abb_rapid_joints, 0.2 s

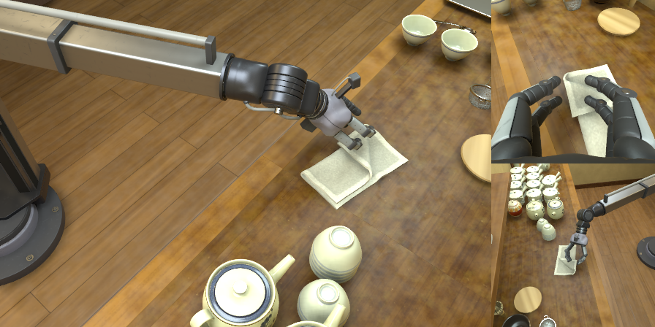R joints -69 285 285 33 -55 41, 374 1151 59, -21 70 -68, 96 29 0, 36, tips 18 -26 147, 18 26 146, -18 26 146, -18 -27 147. Torso joints 757. Camera 1017 854 791, -61 6 -79, 9 100 1
MoveAbsJ [-69.0,284.8,284.8,33.2,-54.9,41.1], vmax, fine, tool0;
g_MoveTo 35.8;
Set_thumb [18.4,-26.1,146.8];
Set_index [18.4,25.7,146.5];
Set_middle [-18.4,26.4,146.5];
Set_ring [-18.4,-26.6,146.7];
Set_torso [757.4];

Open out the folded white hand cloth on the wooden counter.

MoveAbsJ [-69.1,294.4,294.4,30.1,-60.0,40.8], vmax, fine, tool0;
g_MoveTo 35.7;
Set_index [18.4,25.8,146.4];
Set_middle [-18.4,26.9,146.4];
Set_ring [-18.4,-26.3,146.6];
Set_torso [756.4];
